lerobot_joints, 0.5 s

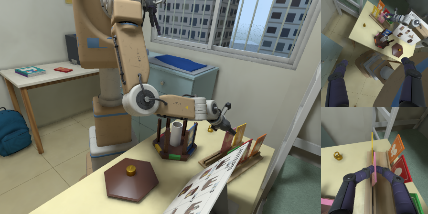R joints -2 30 -4 88 -23 -26 118, 474 -371 143, 75 13 -64, 21 -98 5, 0, tips 0 -6 145, 0 7 146. L joints 107 36 -57 141 -80 24 -93, 263 100 521, 14 -47 -87, -55 -77 33, 126, tips 0 75 146, 0 -74 147. Torso joints 656. Base. Camera -94 -896 597, 35 82 -45, 93 -35 7
{"right_j1.pos": -2.4, "right_j2.pos": 29.5, "right_j3.pos": -4.2, "right_j4.pos": 87.6, "right_j5.pos": -23.0, "right_j6.pos": -25.7, "right_j7.pos": 118.2, "right_grip.pos": 0, "right_thumb_x.pos": 0.0, "right_thumb_y.pos": -6.5, "right_thumb_z.pos": 144.7, "right_index_x.pos": 0.0, "right_index_y.pos": 7.4, "right_index_z.pos": 145.8, "left_j1.pos": 107.4, "left_j2.pos": 36.3, "left_j3.pos": -56.9, "left_j4.pos": 141.4, "left_j5.pos": -79.8, "left_j6.pos": 24.0, "left_j7.pos": -93.2, "left_grip.pos": 100, "left_thumb_x.pos": 0.0, "left_thumb_y.pos": 74.6, "left_thumb_z.pos": 146.0, "left_index_x.pos": 0.0, "left_index_y.pos": -74.1, "left_index_z.pos": 146.5, "t1.pos": 656.2, "forward.pos": 0.0, "left.pos": 0.0, "turn_left.pos": 0.0}

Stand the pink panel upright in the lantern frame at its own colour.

{"right_j1.pos": -10.1, "right_j2.pos": 41.0, "right_j3.pos": 6.9, "right_j4.pos": 108.9, "right_j5.pos": -40.4, "right_j6.pos": -30.1, "right_j7.pos": 137.9, "right_grip.pos": 0, "right_thumb_x.pos": 0.0, "right_thumb_y.pos": 16.3, "right_thumb_z.pos": 130.6, "right_index_x.pos": 0.0, "right_index_y.pos": -26.8, "right_index_z.pos": 122.6, "left_j1.pos": 107.4, "left_j2.pos": 36.3, "left_j3.pos": -56.9, "left_j4.pos": 141.5, "left_j5.pos": -79.8, "left_j6.pos": 24.0, "left_j7.pos": -93.1, "left_grip.pos": 100, "left_thumb_x.pos": 0.0, "left_thumb_y.pos": 74.6, "left_thumb_z.pos": 146.0, "left_index_x.pos": 0.0, "left_index_y.pos": -74.1, "left_index_z.pos": 146.5, "t1.pos": 656.1, "forward.pos": 0.3, "left.pos": -0.1, "turn_left.pos": 0.0}
